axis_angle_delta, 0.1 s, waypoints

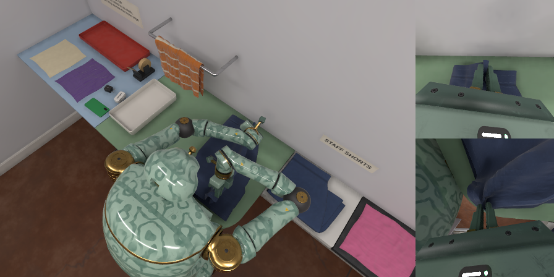R 305 -80 101, -36 -12 -93, 93 -5 -35, 7. L 697 -1 79, 72 30 -63, -4 -89 -46, 9. Base. Camera 18 -254 1129, 40 32 -86, 62 -79 -1

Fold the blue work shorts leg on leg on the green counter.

right position: 0.0 -0.6 -0.6; rotation: 0.58 0.81 -0.09 0.2; gripper: 0.5
left position: 0.0 -0.3 -0.3; rotation: 0.99 -0.11 -0.02 0.8; gripper: 0.0
base: 0.0 -0.1 0.0
